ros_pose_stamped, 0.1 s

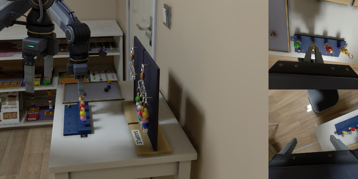R 377 -312 268, -11 2 -99, 30 95 -2, 110. L 484 5 93, 0 0 -100, 5 -100 0, 11. Base. Camera 486 -1196 594, 15 91 -38, 99 -16 0
right_pose: {position: {x: 0.3767, y: -0.3116, z: 0.2680}, orientation: {x: -0.154, y: -0.986, z: 0.001, w: 0.058}}
right_gripper: {position: 0.1100}
left_pose: {position: {x: 0.4843, y: 0.0049, z: 0.0930}, orientation: {x: -1.000, y: -0.026, z: 0.001, w: 0.000}}
left_gripper: {position: 0.0106}
base: {forward: 0.0000, left: 0.0000, turn_left: 0.000}

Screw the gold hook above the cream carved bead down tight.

right_pose: {position: {x: 0.3767, y: -0.3118, z: 0.2679}, orientation: {x: -0.154, y: -0.986, z: 0.001, w: 0.058}}
left_pose: {position: {x: 0.4843, y: 0.0052, z: 0.0933}, orientation: {x: -1.000, y: -0.030, z: 0.001, w: 0.000}}
left_gripper: {position: 0.0256}
base: {forward: 0.0002, left: 0.0000, turn_left: -0.001}
